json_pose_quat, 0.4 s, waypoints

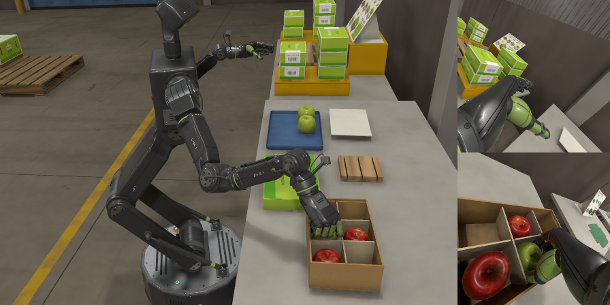R 394 -717 910, 0 2 -100, 52 -86 -1, 42, tips 16 7 124, 15 85 125, 6 45 63, -10 43 56, -22 42 51. L 449 398 1089, 79 -57 -22, -61 -77 -18, 96, tips 15 12 123, 21 -106 124, 4 -106 125, -13 -107 122, -28 -104 102. Base. Camera 77 -1564 1693, 7 86 -50, 99 -11 -5
{"right": {"position": [0.394, -0.717, 0.910], "rotation": [0.008, -0.963, -0.268, -0.003], "gripper": 0.042, "thumb": [0.016, 0.007, 0.124], "index": [0.015, 0.085, 0.125], "middle": [0.006, 0.045, 0.063], "ring": [-0.010, 0.043, 0.056], "little": [-0.022, 0.042, 0.051]}, "left": {"position": [0.449, 0.398, 1.089], "rotation": [0.137, 0.717, -0.311, 0.609], "gripper": 0.096, "thumb": [0.015, 0.012, 0.123], "index": [0.021, -0.106, 0.124], "middle": [0.004, -0.106, 0.125], "ring": [-0.013, -0.107, 0.122], "little": [-0.028, -0.104, 0.102]}, "base": [0.000, 0.000, 0.000]}

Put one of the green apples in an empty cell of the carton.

{"right": {"position": [0.395, -0.717, 0.923], "gripper": 0.043, "thumb": [0.014, 0.008, 0.125], "index": [0.015, 0.088, 0.126], "middle": [0.006, 0.044, 0.074], "ring": [-0.009, 0.040, 0.066], "little": [-0.021, 0.039, 0.059]}, "left": {"position": [0.449, 0.398, 1.090]}}
